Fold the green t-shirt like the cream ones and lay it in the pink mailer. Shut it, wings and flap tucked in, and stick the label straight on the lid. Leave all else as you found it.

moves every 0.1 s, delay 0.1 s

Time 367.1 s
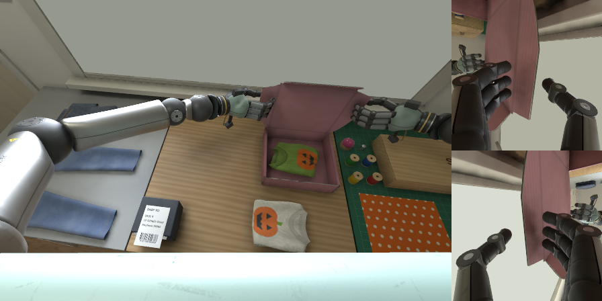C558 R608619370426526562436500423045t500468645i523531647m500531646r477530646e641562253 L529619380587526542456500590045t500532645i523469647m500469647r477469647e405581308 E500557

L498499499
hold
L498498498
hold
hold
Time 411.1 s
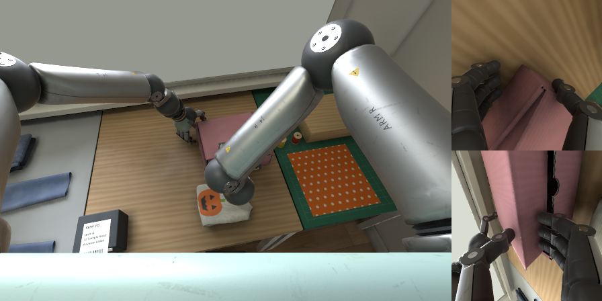C558 R495646338482564574515576437033t500474645i523524647m500524646r477524646e541543322 L468661382526592529561461569074t500547645i523455647m500455647r477455647e407551316 E500557

R501501500498501500500t500506498i500497499m500497499r500497499
R502501500497500499500e511496502
R502501500495500499500r500496499e517495503
R501500500493501499500t500504499r500495499e520496504
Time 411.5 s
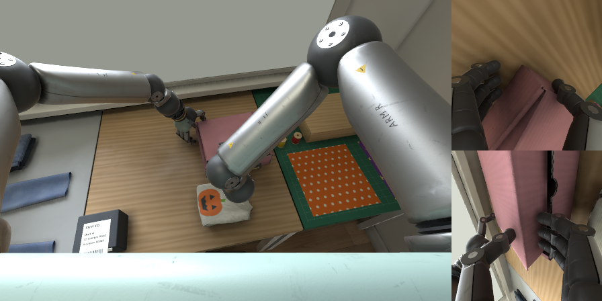C558 R496647338483568572516574434031t500476644i523523646m500524646r477525646e543542322 L468661382526592529561461569074t500547645i523455647m500455647r477455647e407551316 E500557

R500500500492501498500
R500500500492500498500e518494501
R500500500491500498500
R501500499489500498500
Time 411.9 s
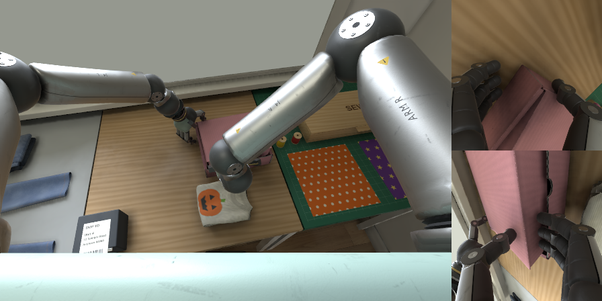C558 R496647337486576563517565426030t500476644i523523646m500524646r477525646e550540323 L468662382526592529561461569074t500547644i523455647m500455647r477455647e407551316 E500557

R500500499487500498500
R500500499486500498500 Lt500499501
R500499498485500497500t500502500i500499500m500498500r500497500 L501499498
R501500497486500497500t500501500m500500501r500499500
